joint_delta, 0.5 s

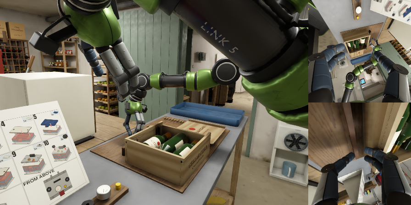R joints 16 28 58 11 -60 -159, 652 -305 90, -8 44 -89, -82 48 31, 21, tips 0 -20 145, 12 18 147, -12 18 146. L joints 8 24 101 60 -86 161, 615 116 371, -3 -60 -80, 76 -53 38, 70, tips 0 44 145, 12 -43 147, -12 -43 147. Torso joints 805. Base. Camera 509 452 408, 7 -97 -23, -100 -7 2

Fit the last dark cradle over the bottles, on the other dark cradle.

R500507459503534493499t500500501i500500500m500500500 L500500500500500500501t500499500i500499500m500499500 B500500500
